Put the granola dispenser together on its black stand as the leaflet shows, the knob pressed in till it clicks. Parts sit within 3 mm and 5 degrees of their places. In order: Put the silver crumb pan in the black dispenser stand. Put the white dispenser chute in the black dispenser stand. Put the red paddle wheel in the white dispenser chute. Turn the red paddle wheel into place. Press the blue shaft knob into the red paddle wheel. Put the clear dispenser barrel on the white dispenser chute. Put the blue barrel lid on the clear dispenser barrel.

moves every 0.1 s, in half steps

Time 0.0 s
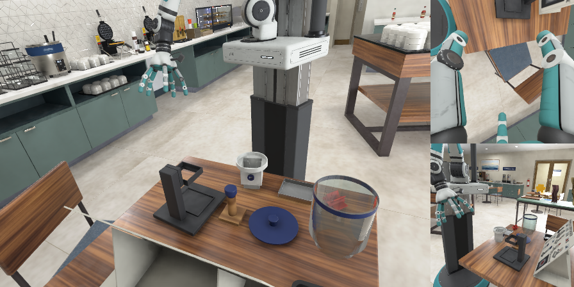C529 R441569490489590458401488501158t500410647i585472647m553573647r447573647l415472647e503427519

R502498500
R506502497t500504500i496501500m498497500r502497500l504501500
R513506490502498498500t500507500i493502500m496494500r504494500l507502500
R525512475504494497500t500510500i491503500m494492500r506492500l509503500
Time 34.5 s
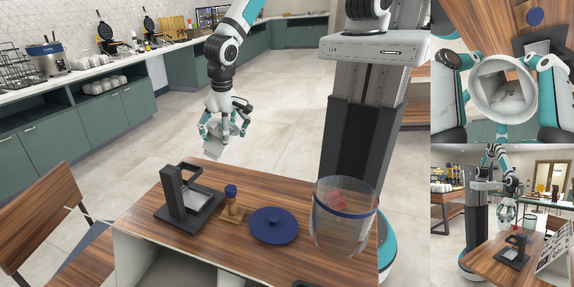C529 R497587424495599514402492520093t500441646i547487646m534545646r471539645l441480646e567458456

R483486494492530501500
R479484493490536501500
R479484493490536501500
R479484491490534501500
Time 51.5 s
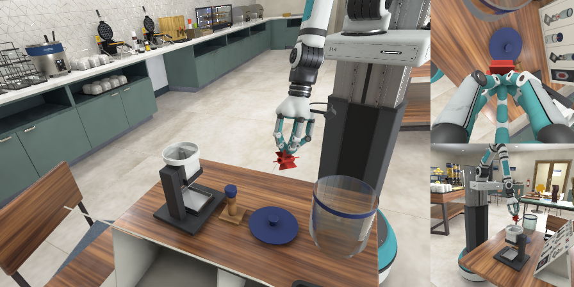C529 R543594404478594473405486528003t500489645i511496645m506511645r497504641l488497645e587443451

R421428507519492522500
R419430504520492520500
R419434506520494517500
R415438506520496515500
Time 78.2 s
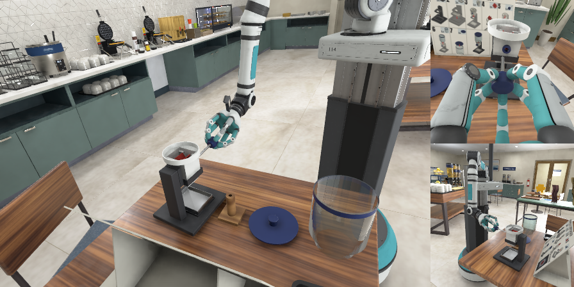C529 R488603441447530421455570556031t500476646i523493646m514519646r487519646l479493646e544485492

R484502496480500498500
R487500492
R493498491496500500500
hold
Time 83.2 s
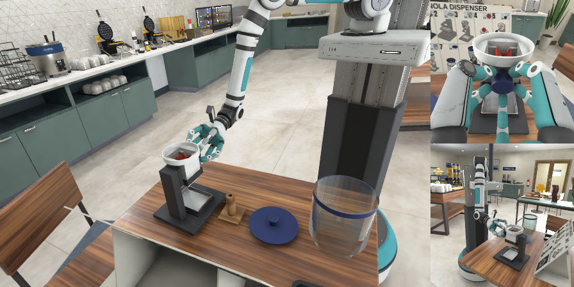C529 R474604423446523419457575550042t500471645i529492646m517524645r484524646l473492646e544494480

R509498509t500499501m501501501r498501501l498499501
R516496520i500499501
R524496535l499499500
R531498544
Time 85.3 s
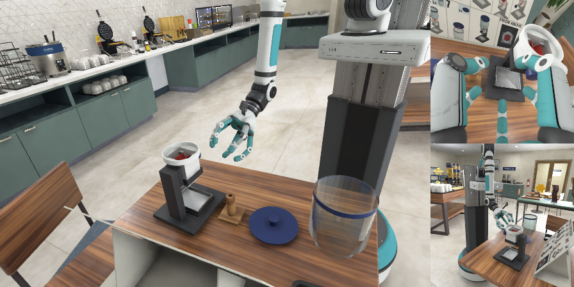C529 R498600420440552439456542579078t500452646i545485646m528538646r473538647l455485647e557466465

R551484460536494502500t500489500i511496500m507510500r493510500l488497500
R551484458536492502500t500488500i512497500m507510500r493510500l488496500
R554482456536490502500t500488500i511497500m507510500r493510500l488496500
R558480453534490500500t500488500i512497500m507509500r493510500l489496500
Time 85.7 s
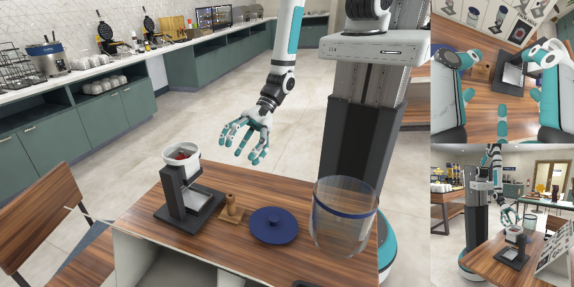C529 R510597410442567453449516585110t500436646i560481647m537551646r463551647l440481647e569457454

R562480449533488496500t500489500i511496500m507509500r493509500l489496500
R567480446531486492500t500489500i511496500m507509500r493509500l489496500
R571480442528484487500t500490500i511496500m507510500r493509500l489496500
R576478439522482483500t500489500i511496500m507510500r493509500l489497500
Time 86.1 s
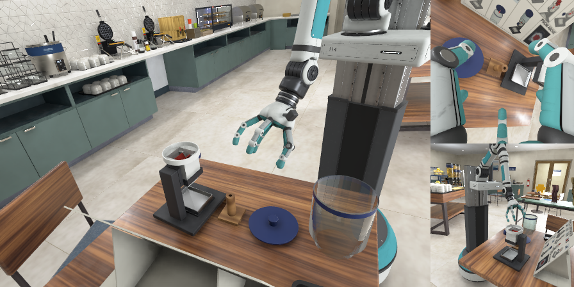C529 R525593399450579465441499581138t500422647i573476647m545562647r455562647l427476647e583449447

R576478437517482478500t500488500i511496500m507509500r493509500l489497500
R572480438511482475500i509497500m505507500r495507500l491498500
R569484444507482475500
R563486447503484476500
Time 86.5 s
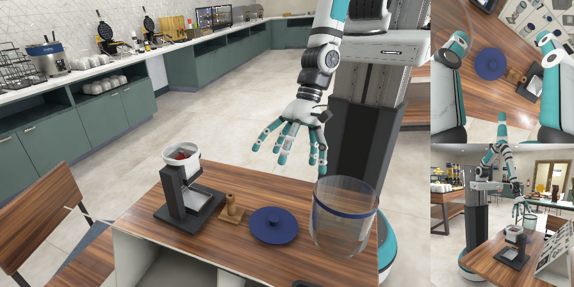C529 R541590385468589467431502572158t500410647i586472647m553573647r447572647l414472647e591444445

R558488453503486476500
R554488454505486476500
R558490451505484474500
R565494447501482472500
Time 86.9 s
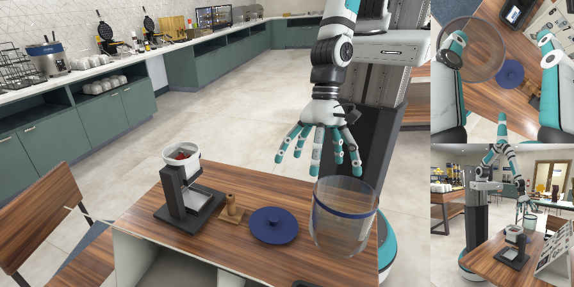C529 R555588375488594468425512565158t500410647i586472647m553573647r447572647l414473647e595445442

R560496451499484474500
R549498460497486475500
R534498472496490481500
R520498484495494487500
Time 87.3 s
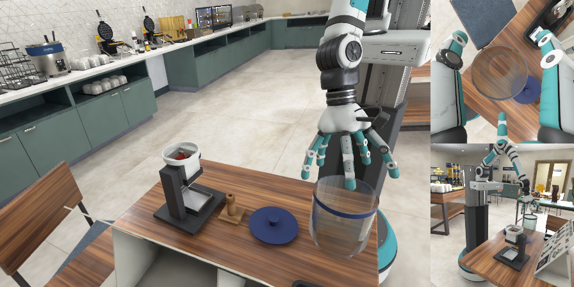C529 R566588366506594467422525557158t500410647i586472647m553573647r447572647l414473647e595448438

R509498495
hold
hold
hold
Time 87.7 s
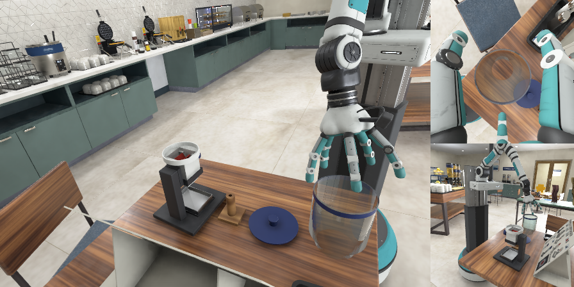C529 R568588364510594466422528555158t500410647i586472647m553573647r447572647l414473647e595448438

hold
hold
R497500506
hold
R500498504
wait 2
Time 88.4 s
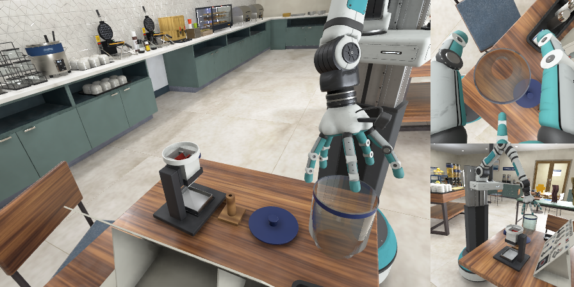C529 R567588365510594466422528555158t500410647i586472647m553573647r447572647l414473647e594448438

R502504504
R500510504
R500520504498500498500
R500530504
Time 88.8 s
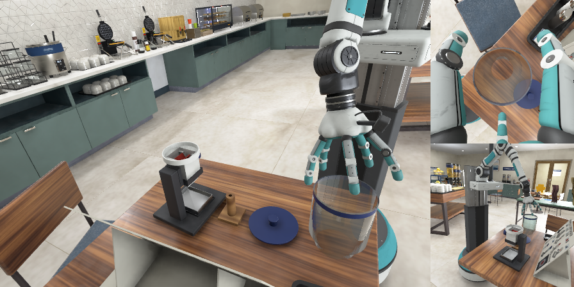C529 R567591365510593466422529555158t500410647i586472647m553573647r447572647l414473647e593450437

R500540504
R500548502
R500550502
R500548504
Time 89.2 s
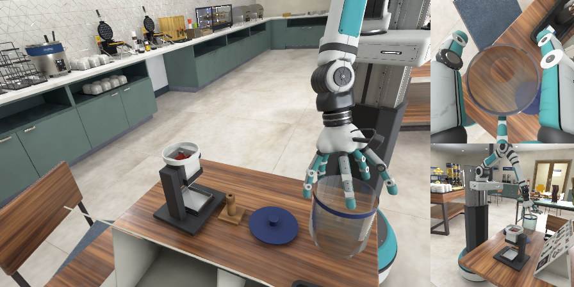C529 R567601365511593466422529555158t500410647i586472647m553573647r447572647l414473647e590456433

R500542504
R500536502
R502524502
R502514504
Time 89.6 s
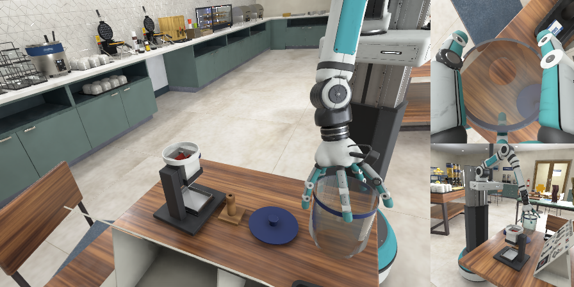C529 R567609365511593466422529555158t500410647i586472647m553573647r447572647l414473647e588462430

hold
R500500502
R500498502
Rt500504500i496501500m498497500r502498500l504501500
Rt500506500i495502500m497496500r503496500l505501500
hold
